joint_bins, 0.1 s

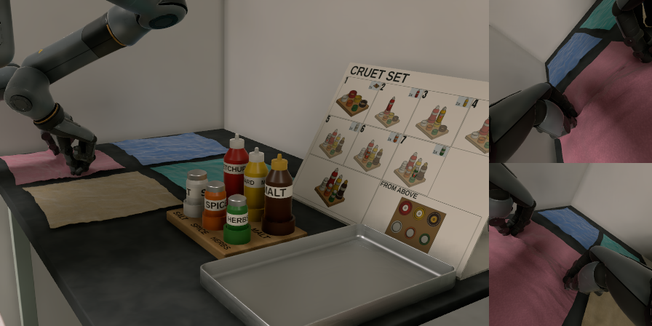R joints 76 17 -99 96 -143 82 -47, 416 76 17, 6 12 -99, 94 -35 1, 0, tips 16 45 124, 24 52 125, 6 49 124, -13 41 59. L joints -6 25 -18 113 17 -61 -6, 506 229 17, 7 13 -99, -88 47 0, 0, tips 17 -44 121, 24 -57 124, 6 -54 124, -14 -42 57. Torso joints 709. Base. Camera -455 -861 390, 83 48 -28, 50 -87 1

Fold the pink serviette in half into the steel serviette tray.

128 128 128 128 128 128 128 0 128 128 128 128 128 128 128 128 128 128 128 128 128 128 128 128 128 128 128 0 128 128 128 128 128 128 128 128 128 128 128 128 128 128 128 128
